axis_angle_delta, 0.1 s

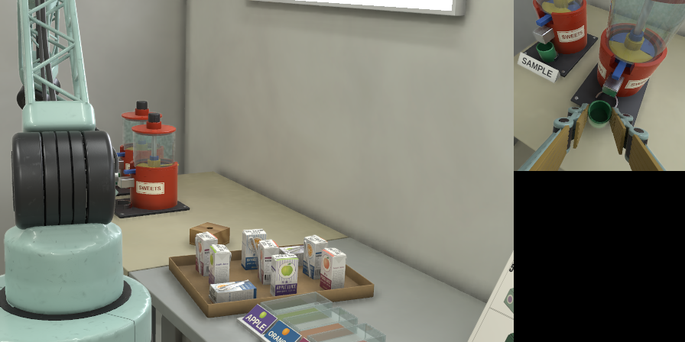R 837 526 67, 56 -14 -82, -24 -97 0, 43. Base. Camera -869 -736 625, 88 41 -23, 43 -90 3

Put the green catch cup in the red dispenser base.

position: 1.3 -0.8 -0.8; rotation: 0.85 0.07 0.52 0.1; gripper: 3.4
base: 0.0 0.0 0.0
